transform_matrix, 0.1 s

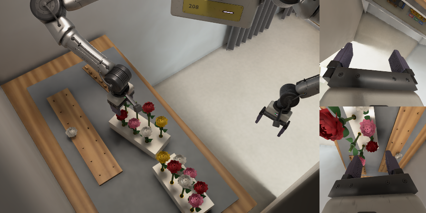R 377 -269 1089, -1 0 -100, 91 -41 -1, 61. L 253 338 956, 31 -14 -94, -42 -91 0, 94. Base. Camera 1001 1 2131, -53 -10 -84, -22 98 2
right matrix: 0.410 0.912 -0.005 0.377 0.912 -0.410 0.003 -0.269 0.000 -0.006 -1.000 1.089; gripper: 0.061
left matrix: 0.853 -0.422 0.305 0.253 -0.397 -0.906 -0.144 0.338 0.337 0.001 -0.941 0.956; gripper: 0.094
base: 0.000 0.000 0.000

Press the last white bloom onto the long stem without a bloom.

right matrix: 0.410 0.912 -0.002 0.390 0.912 -0.410 0.001 -0.317 0.000 -0.002 -1.000 1.056
left matrix: 0.853 -0.422 0.305 0.253 -0.397 -0.906 -0.143 0.338 0.337 0.001 -0.941 0.956
